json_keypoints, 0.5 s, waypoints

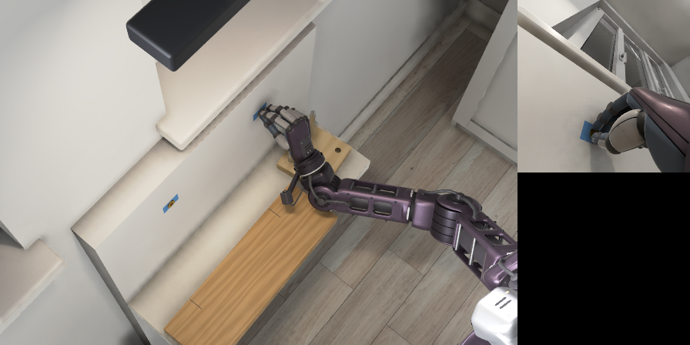R 661 -217 240, 100 0 1, 0 -26 97, 2, tips 12 31 104, 19 46 105, 5 46 104, -8 34 56, -18 33 50. Base. Camera 189 351 1569, 27 -32 -91, -76 -66 0
{"arm": {"points": [541.2, -217.1, 239.7, 661.3, -213.9, 229.9, 661.2, -219.5, 250.8], "thumb": [12.5, 31.5, 104.5], "index": [19.5, 45.8, 105.0], "middle": [5.4, 45.6, 104.1], "ring": [-8.2, 33.6, 55.8], "little": [-18.3, 33.2, 49.8]}, "base": [0.0, 0.0, 0.000]}

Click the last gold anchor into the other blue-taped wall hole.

{"arm": {"points": [551.7, -217.4, 240.2, 671.7, -214.0, 229.4, 671.7, -219.9, 251.4], "thumb": [12.6, 31.8, 104.6], "index": [20.4, 47.6, 105.9], "middle": [5.3, 47.5, 105.9], "ring": [-9.1, 33.7, 55.3], "little": [-18.2, 33.3, 49.8]}}
